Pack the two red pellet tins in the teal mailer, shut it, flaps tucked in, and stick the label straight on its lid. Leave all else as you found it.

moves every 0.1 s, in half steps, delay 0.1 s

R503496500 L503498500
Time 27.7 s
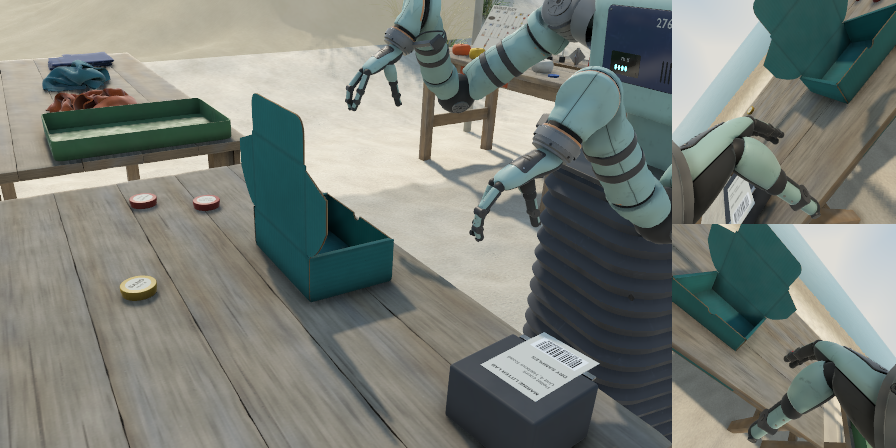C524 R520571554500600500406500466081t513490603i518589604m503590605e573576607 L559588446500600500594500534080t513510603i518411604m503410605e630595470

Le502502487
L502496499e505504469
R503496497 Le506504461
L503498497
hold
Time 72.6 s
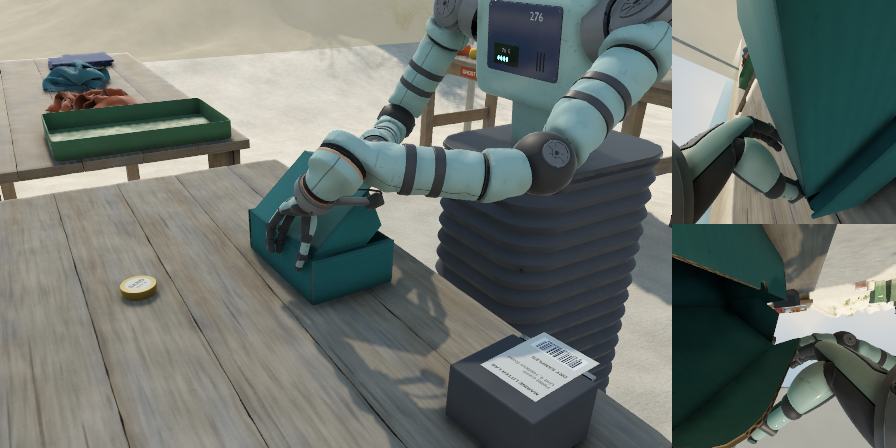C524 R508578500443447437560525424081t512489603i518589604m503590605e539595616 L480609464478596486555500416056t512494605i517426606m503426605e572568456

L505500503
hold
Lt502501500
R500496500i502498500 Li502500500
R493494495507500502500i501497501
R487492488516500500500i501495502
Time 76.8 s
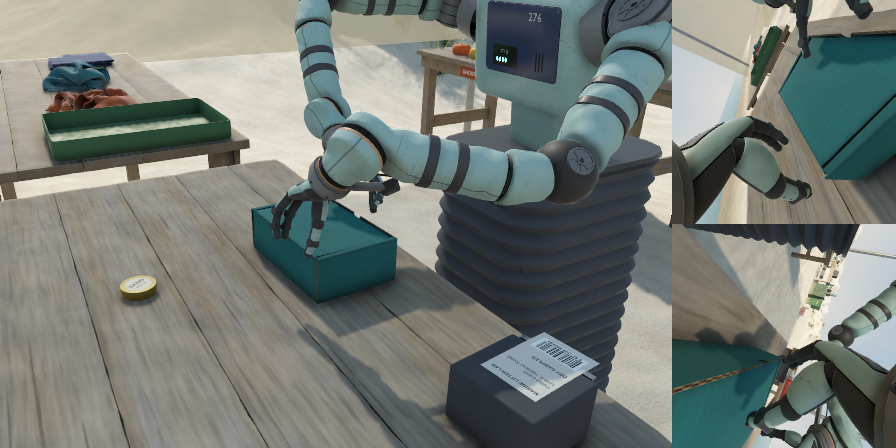C524 R504599496467556424592501461077t518496604i518583606m503588605e493519587 L485599457473595487562507422056t513495604i518427605m503426605e578569449

R467486510514526483500t496503500i500503499 L574466438511468525500m500501500
R464488510513528481500t498503499i500497499m500493500e505472490 L580476443511468525500t500497500i500502500m500503500e604544486
R462490512514526480500t499502499i500494499m500488500e508470485 L586486449511468525500t500494500i500504500m500502500e610548502
R462488512515526481500t499506500i500493499m500488500e507472486 L590496454511468525500t500498500i500502500m500502500e614548515
R464488510514528483500i500492499m500488500e506478492 L595502457511466525500t500496500i500503500m500502500e614546531
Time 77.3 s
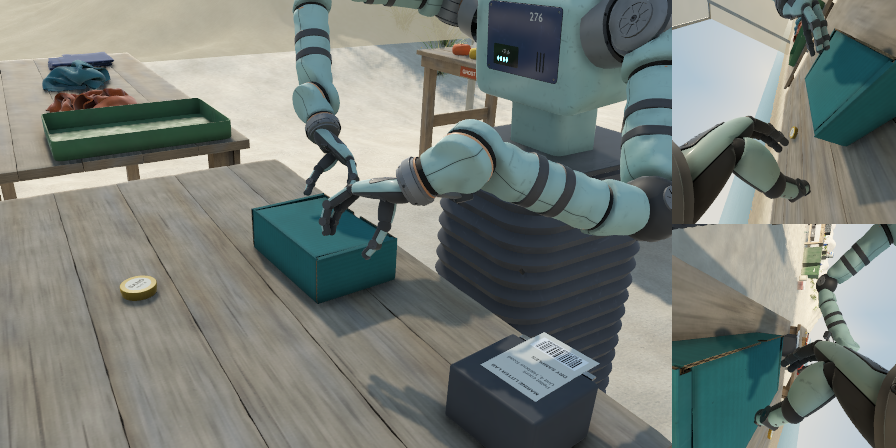C524 R494597499463572441579491439063t513502604i518577606m503578605e494511586 L505592441455588486578531445050t513492604i518429605m503428605e607580443

R464490510513526481500t500508500i500490500m500489500e506482492 L596506458512466526500t500490499i500507499m500505499e610544544
R462490512514526480500t500511500i500489500m500490500e507480486 L596506458512466526500t500497500i500503500m500504500e604540555
R462490512515526481500t500511500i500488500m500494500e508478482 L596506458511466525500t500494500i500504500m500503500e596534565
R462490512515528481500t500511500i500492500m500495500e511476480 L596506458511466525500t500501500i500500501
R461490510514528483500t500510500i500493500m500493500e513474470 L596506458511464525500t500497500i500503500m500501500
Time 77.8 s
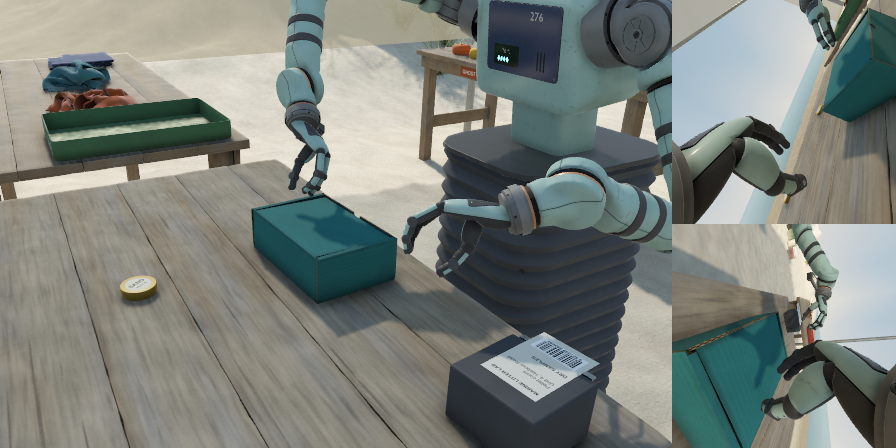C524 R483595502465585461559488420035t513515605i518562606m503563605e496505584 L531593429441578479580555476039t513485604i518435605m503433605e637591455

R461490510513526481500t500510500i500494500m500489500e517476461 L595506460511464525500t500490498i500508499m500504499
R461488510514526480500t500504500i500494500m500495500e518478460 L595506460511466528500t500498500i500504500m500505500
R464490510515526481500t500504500i500494500m500495500e519480464 L596508458511466528500i500501500m500501500
R467490510512524484500t500505500i500494500m500495500e515488471 L596508458511464525500t500496500i500503500m500502500
R475492508508518488500i500494500e508496482 L595506460511464525500t500500501i500501500m500502500
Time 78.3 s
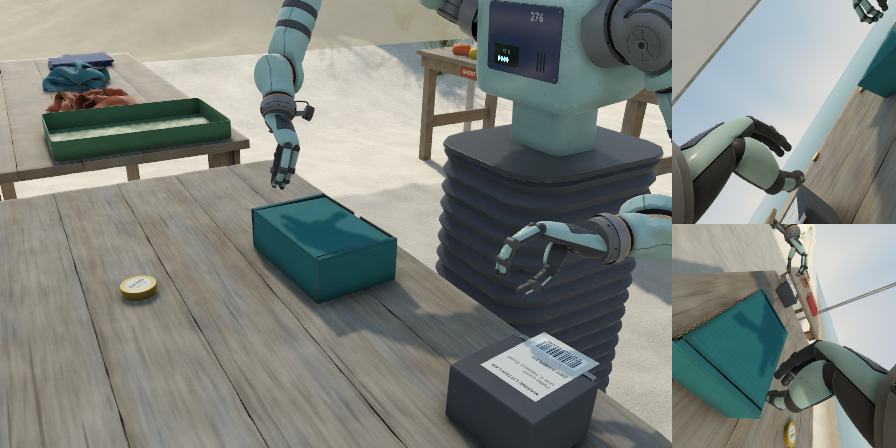C524 R473593505474595481536491407016t513525605i518553606m503554605e501498575 L557594416432565466567574507031t513482604i518439605m503436605e657594474

R484494506506512492500t500505500i500494500m500495500e503500492 L592506460511466525500t500499500i500501500m500501500
R493496504t500506500i500493500m500495500 L579514463510468523500t500492499i500506499m500504500
R497496503500502500500t500506500i500493500m500495500 L559522467507474518500t499500500i500501500e480516547
Rt500506500m500494500 L526530475504484510500t500494499i500503500m500502500e479512518
Rt500504498i500495498m500498499 L498532483t500504501i500498501m500502501
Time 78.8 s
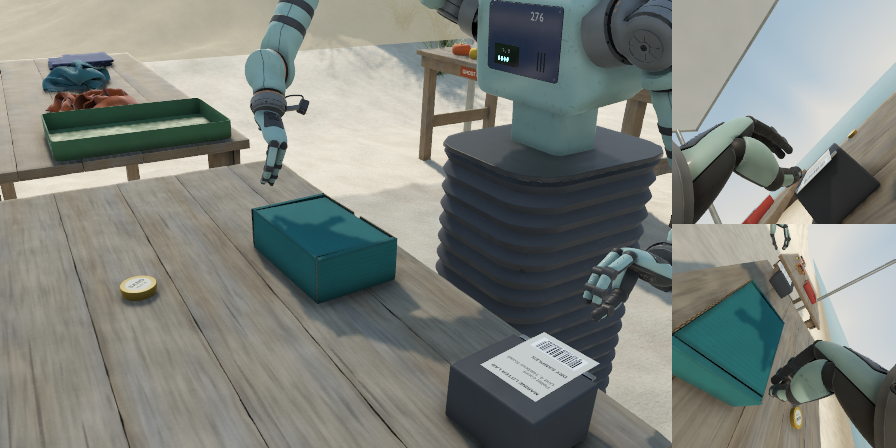C524 R469592506478597487528493404000t513533605i518544606m503546606e502498573 L577598406431555453546584530021t513476604i518444605m503441605e659596491

Rt501512496i499492497m500495498 L493518492m500501500
Rt501505498i500498499m500498499 Li500498500m500501500
Rt501506499i500498500
hold
hold
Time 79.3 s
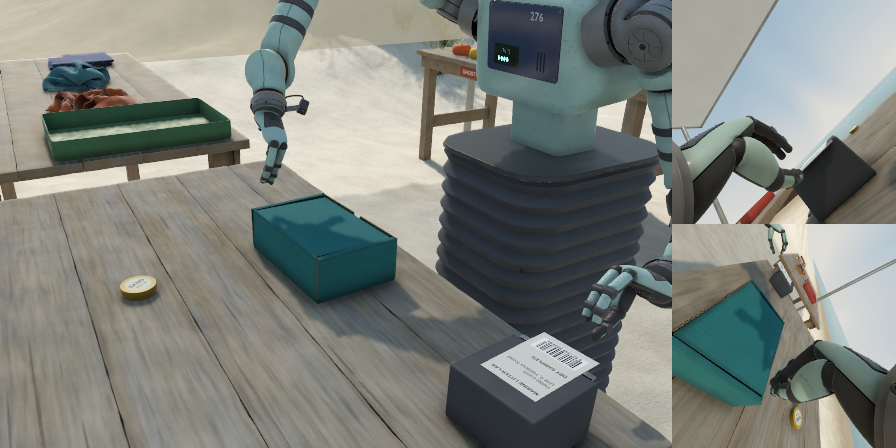C524 R470592506478597487528493404000t512535605i518541605m503542605e502498573 L576602404431554452545584530025t513479605i518442605m503442605e656598492

L501498502
Rt501504498i499498499
Rt501503498
hold
Rt501504499i500497499 L498500501500500503500
L492504497498500504500
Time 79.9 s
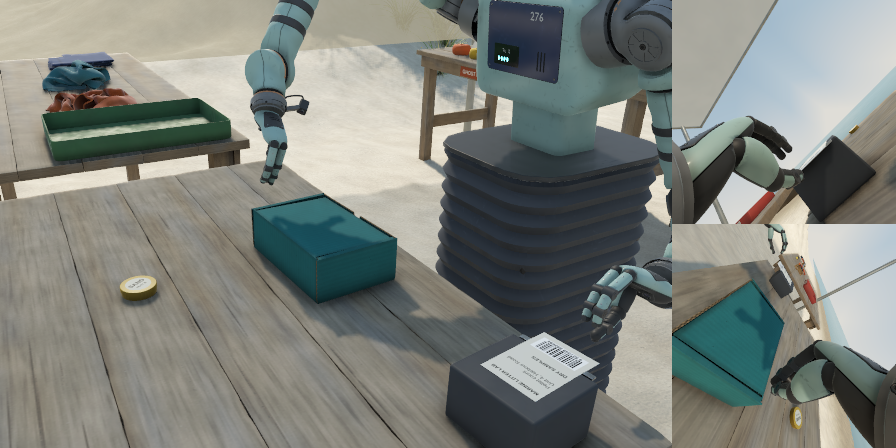C524 R470592506478597487528493404000t512535604i518543605m503542605e502498573 L576602404431554452545584530025t513479605i518442605m503442605e656598492

L484508490497500505500
L474516485494500508500
L468516485492502509500
L471508485
L478502487498500501500
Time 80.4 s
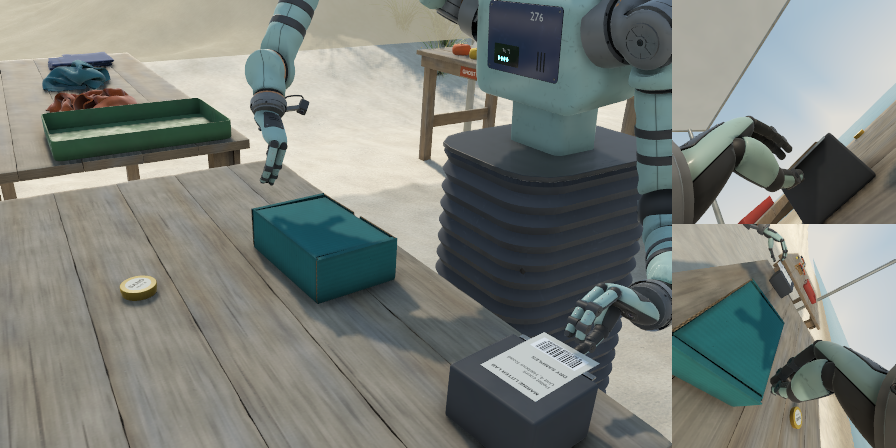C524 R469592506478597487528493404000t512536604i518543606m503542605e502498573 L569606400427547451539588526025t513479605i518442605m503442605e643602492

L486498491
L493496495
L497496500
Rt501505499i499496499
Lt500497500i500501500m500501500
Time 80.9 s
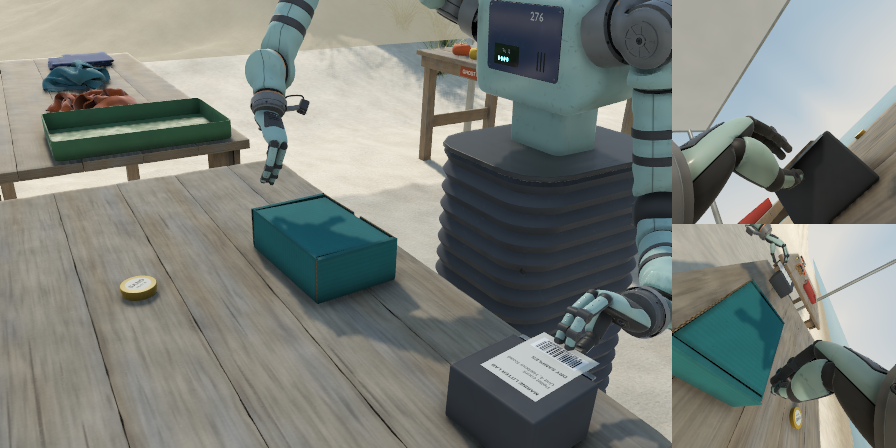C524 R470592506478597487528493404000t512536604i518543606m503542605e502498573 L566606398427547450539588526025t513479605i518442605m503442605e639602489

Lt500494500i500504500m500505500
Rt501502499i500497499 Lt500494500
Ri500498499 Lt500494500i500505500m500505500
Lt500494500i500505500m500505500
Rt501504499 Lt500495500i500505500m500505500
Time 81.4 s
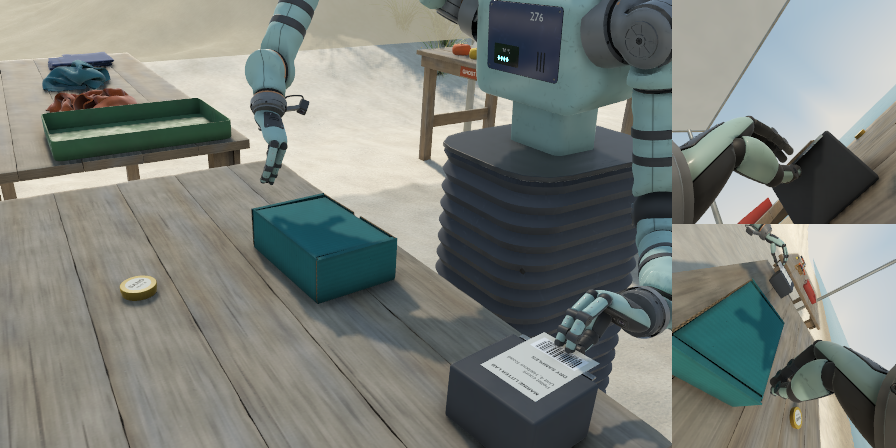C524 R470592506478597487528493404000t512535605i518541605m503542605e502498573 L566606398427547450539588526013t513473605i518447605m503447605e639602489

Lt500495500i500505500m500505500
Lt500494500i500505500m500505500
Rt501504499 Lt500494500i500505500m500505500
Rt501503499 Li500505500m500505500
Lt500496498i500502499m500502499
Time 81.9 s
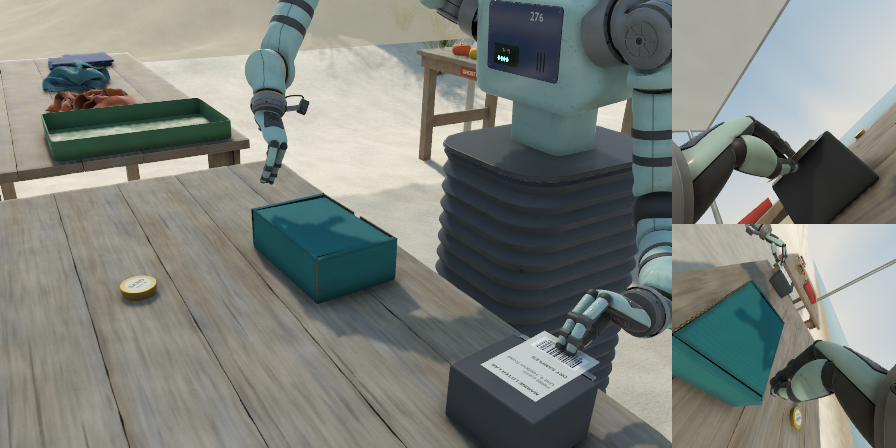C524 R470592506478597487528493404000t511534605i518541605m503542605e502498573 L566606398427547450539588526001t513467606i518453606m503453606e640602489

R501498502 Lt501491497i500505498m500503498
Lt501486494i499507496m500504497
Rt501504498 Lt501485494i499509496m500506497
Lt501487495
hold
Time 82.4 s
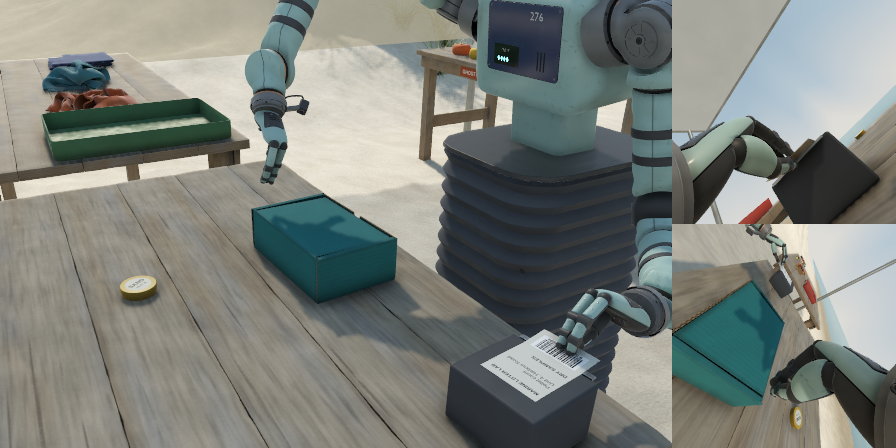C524 R470592506478597487528493404000t511534605i518541605m503542605e502498573 L566606398427547450539588526000t513464604i517454605m503453606e639602489

Rt501505499
Rt501505499
Lm501507497
hold
Rt501504498
L501496502
L501490502
L503480503
L505464503
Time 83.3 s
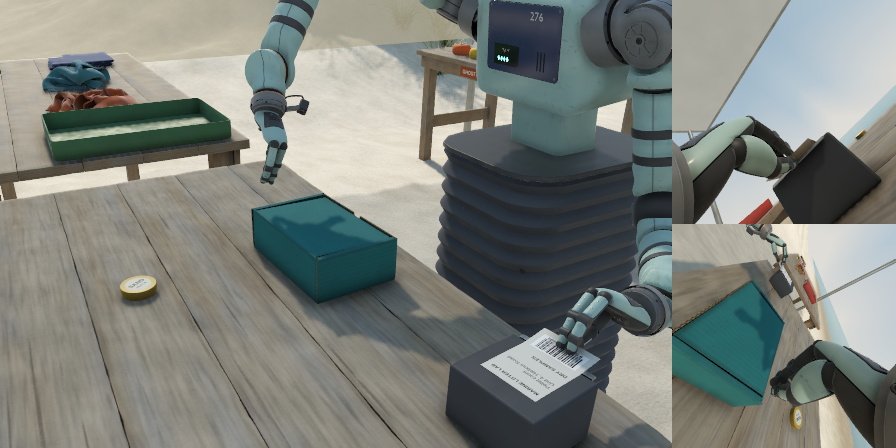C524 R470592506478597487528493404000t511534604i518540605m503542605e502498573 L566605398427547450539588526000t513463604i517454605m503454605e640602489

Ri501500500 L507448505502500499500e547486478
L505436503503500497500e575472456
L501430502503500495500e599450425
Ri500501500 L496428501503500495500
L489430509503500495500e618352347
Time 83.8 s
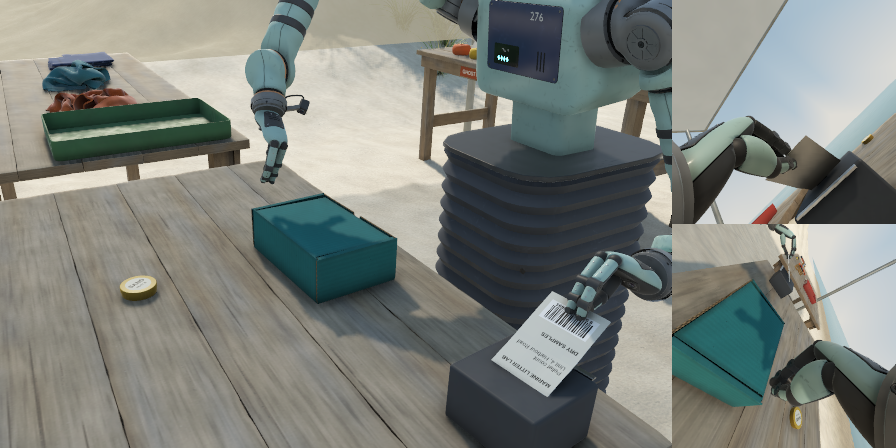C524 R470592506478597486528493404000t511534604i519540605m503542605e502498573 L567592398429550451542586528000t513463604i517455605m503455605e657595479

L481442524505502493500
L470456539505502493500
L456470559502502496500
L447482576
L440488584502504499500e458514473
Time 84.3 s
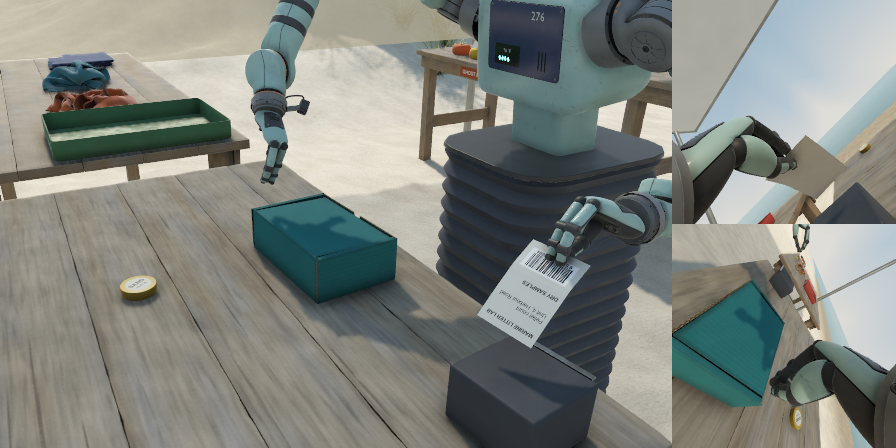C524 R470592506478597487528493404000t511534604i519540605m503542605e502498573 L560579407431556454547583531000t513463604i517455605m503455605e673565448

L440492587
L440494587500504500500
L439494588500504500500
L439496588500504500500e427558508
L439496588500504500500e424562519
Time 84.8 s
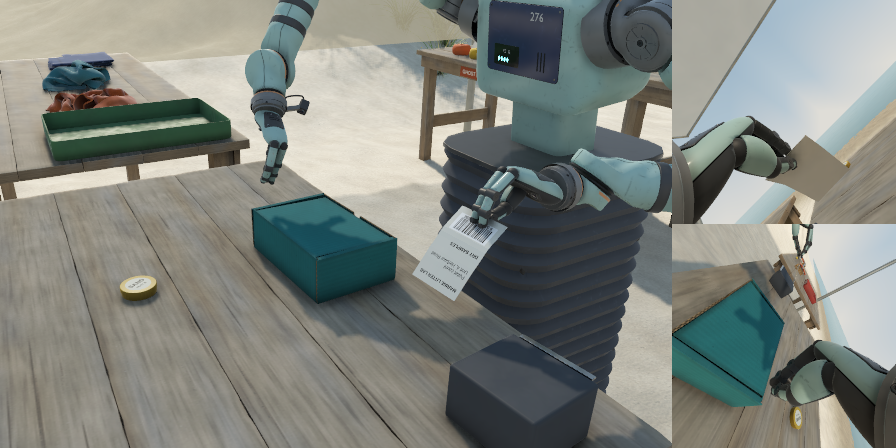C524 R470592506478597487528493404000t511534604i519540605m503542605e502498573 L543578430431557456548582530000t513463604i517455605m503455605e658573444

L437494589502504499500e417560527
L439494588e414558535
L439496588e413554544
L439498588500502500500e414550551
L439496588e415542558
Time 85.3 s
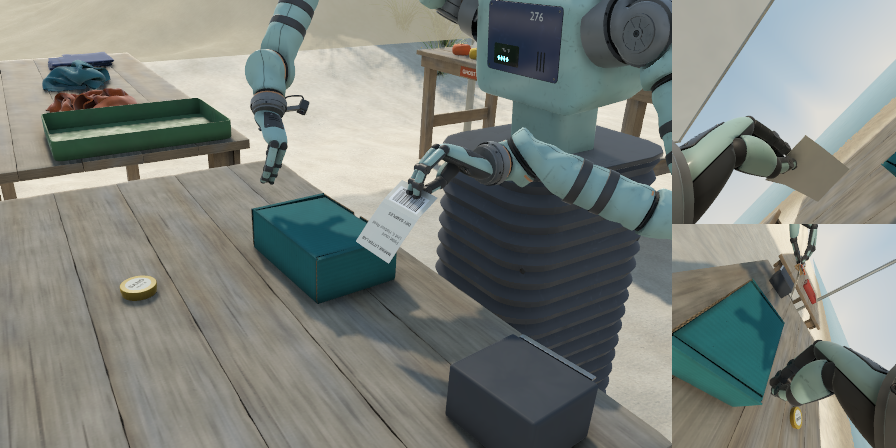C524 R470592506478597487528493404000t511534604i519540605m503542605e502498573 L527578452430557457549582530000t513463604i517455605m503455605e635590453

Rt500504499 L439498588500502500500e416534562
L440496587e420524564
L442496585e425516566
L443496584e426508559
L446498579e424492532
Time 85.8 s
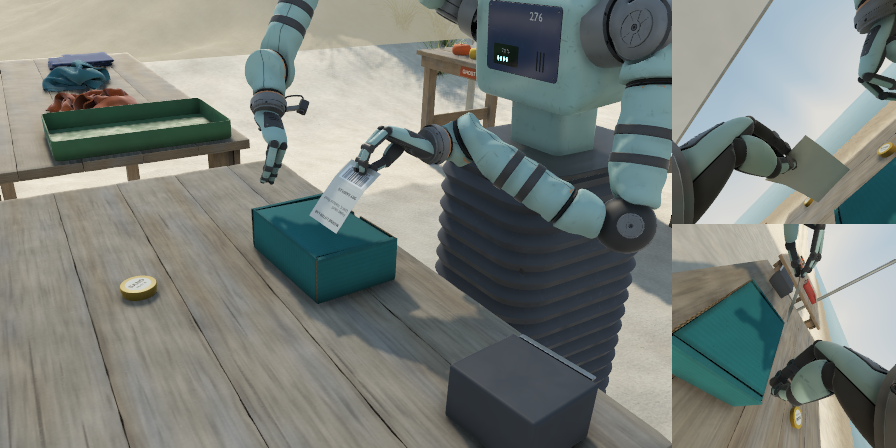C524 R469592506478597487528493404000t511534604i519540605m503542605e502498573 L508578478430557458549582529000t513463604i517455605m503455605e613599472

L461498558e436482503
L476498534e454482490
L492498515e477490491
L500496503
L503496500
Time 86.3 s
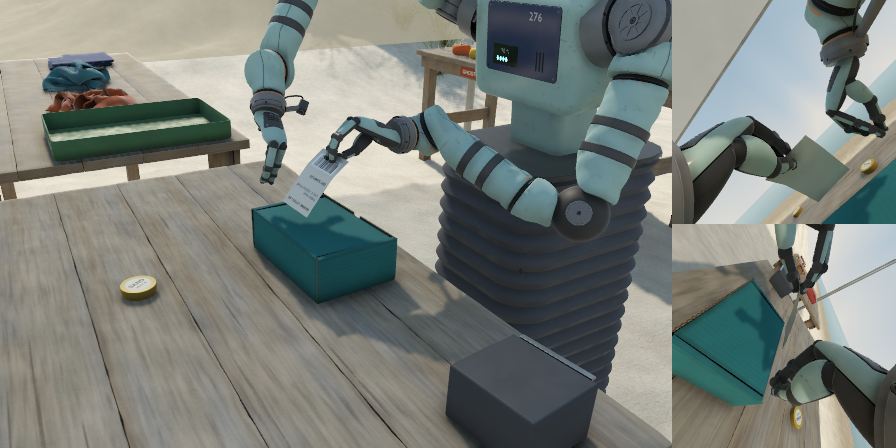C524 R469593507478597486528493404000t511535604i519540605m503542605e502498573 L498578492430557458549582529000t513463604i517455605m503455605e598596475

hold
hold
L502502499
Rt501504499 L500508497499502498500
L497516497496504498500t501490496
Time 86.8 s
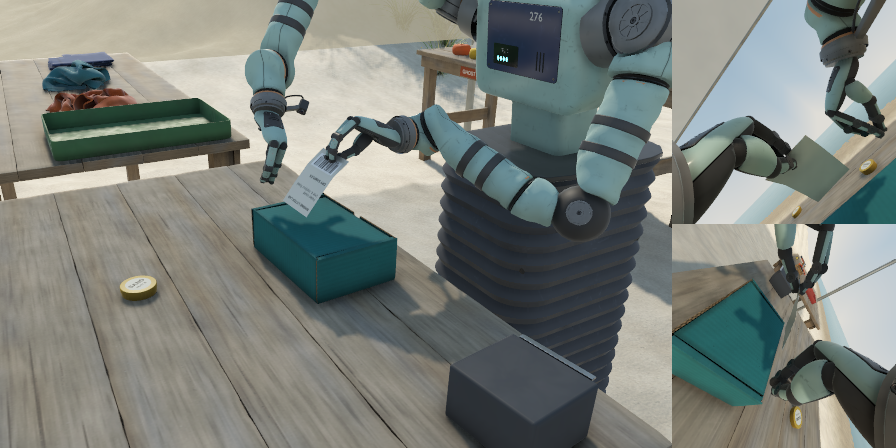C524 R469592507478597486528493404000t511535604i519541605m503542605e502498573 L498579492430557458549582529000t513463604i517455605m503455605e599596475

R504498499 L497522497496504498500
R509500492 L497528497497504497500
R515502481 L497530497499504498500
R524508463e500520482 L500530497
R533512447e500530479 L504532499e503500497
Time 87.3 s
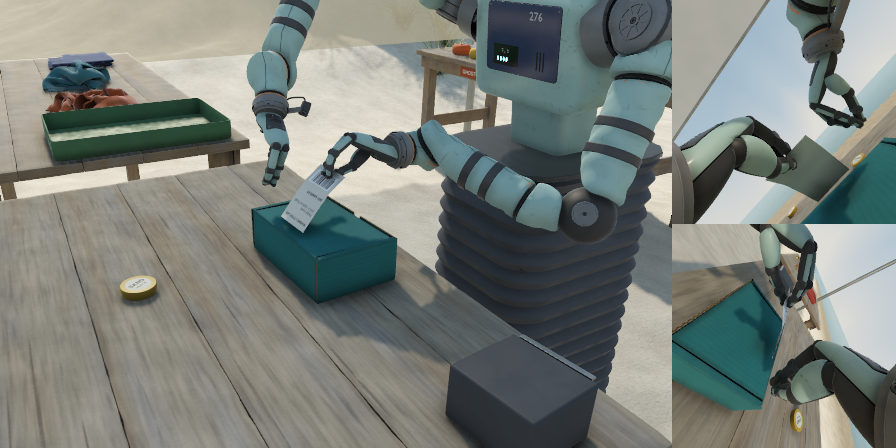C524 R471593504478597487528493404000t511535604i519541605m503542605e502498572 L497586491429557459552582525000t513463604i517455605m503455605e600596472

R537516439e503534470 L511532506e510504502
R537514436e508534461 L518530511
R538516440 L520528511
R535518446 L522528510
R525522465 L519528510
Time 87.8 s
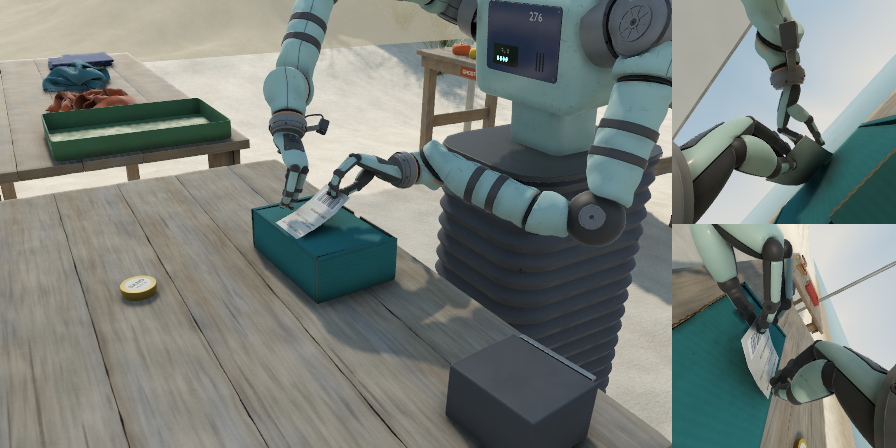C524 R480598488478597487528493404000t511535604i519541605m503542605e504506563 L500595492429557459552582525000t513463604i517455605m503455605e604597473

R512522484 L514524509499500498500
R503516495 L507512508
R501510502
hold
R500506503 L501498502
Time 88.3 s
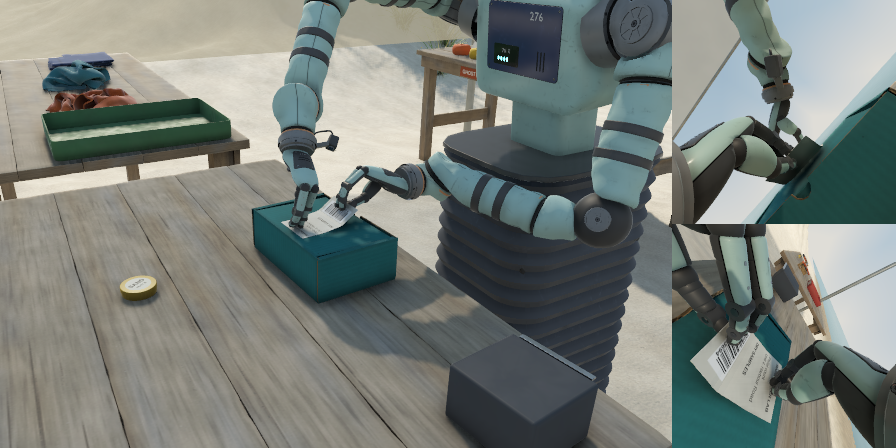C524 R483603482478597486528493404000t511535604i519541605m503542605e505511558 L503601494429558459552582524000t513463604i517455605m503455605e607598474

hold
hold
hold
Ri500501500
hold
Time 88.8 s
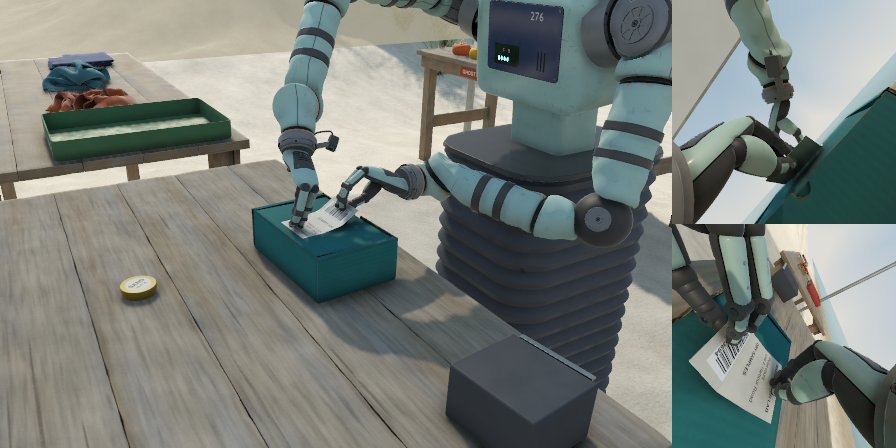C524 R483603482478597486528493404000t511535604i518540605m503542605e505512558 L503601494429558459552582524000t513463604i517455605m503455605e607598474

Rt501506498i500499499 Lt501492497i500507497m501504497
Rt502511496i499496498m500497499 Lt500497499i500503499m500502499
Rt503514495i499494497m500496498 Lt500501500i500499500m500499500
R501504504 Lt500501500i500498500
Rt503512496i499495498m501497499 Lt500502500i500498500m500498500
Rt503510497i499497499 Lt500502500i500497500m500497500
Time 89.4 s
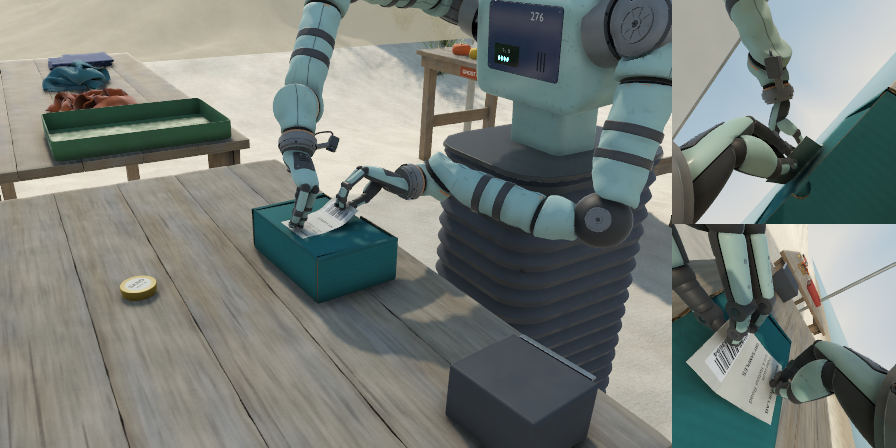C524 R483603482478597486528493404000t510537604i518539604m503542605e505512558 L503601494429558459552582524000t513465604i518453605m503454605e607598474

Rt503509498m501498499 Lt500507500i500495500m500495500
Rt503507498i499498499m500498499 Lt500511500i500494500m500493500
Rt503505498i499499499 Lt500511499i500496500
Rt502504499i499500500m500499499 Lt500509499
Rt503507498i499498499m500498499 Lt500507499
